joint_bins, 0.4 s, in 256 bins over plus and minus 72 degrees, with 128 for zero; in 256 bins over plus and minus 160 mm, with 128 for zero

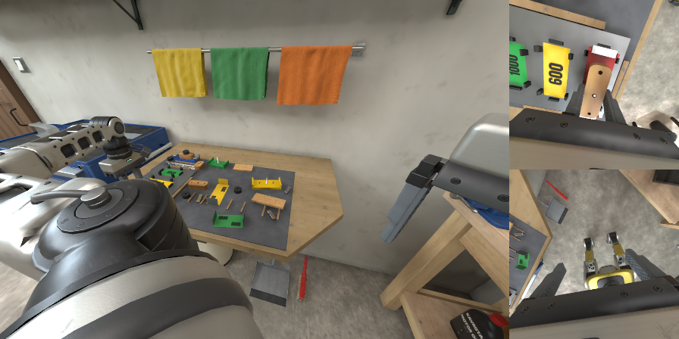R joints 120 10 -79 104 -58 98 -81, 278 29 282, 0 0 -100, 0 -100 0, 110. L joints 95 134 -92 80 86 -91 -103, 9 695 67, 0 0 -100, -75 -66 0, 33. Torso joints 418. Base. Head 56 32. Camera 90 74 432, 47 70 -54, 83 -56 0

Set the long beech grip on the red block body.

128 128 128 128 128 128 128 255 129 128 125 128 127 130 128 0 128 128 128 128 128 128
